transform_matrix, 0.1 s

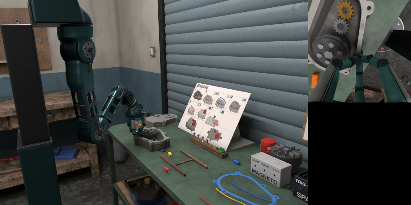R 349 132 66, -1 0 -100, -99 11 1, 5, tips 0 -10 152, 10 6 152, -9 5 152. Base. Camera -109 -996 520, 44 87 -24, 89 -46 -5
matrix: -0.112 -0.994 -0.005 0.349 -0.994 0.112 0.001 0.132 0.000 0.005 -1.000 0.066; gripper: 0.005; thumb: 0.000 -0.010 0.152; index: 0.010 0.006 0.152; middle: -0.009 0.005 0.152
base: 0.000 0.000 0.000

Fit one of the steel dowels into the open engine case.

gripper: 0.000; thumb: 0.000 -0.008 0.151; index: 0.006 0.003 0.150; middle: -0.005 0.004 0.150
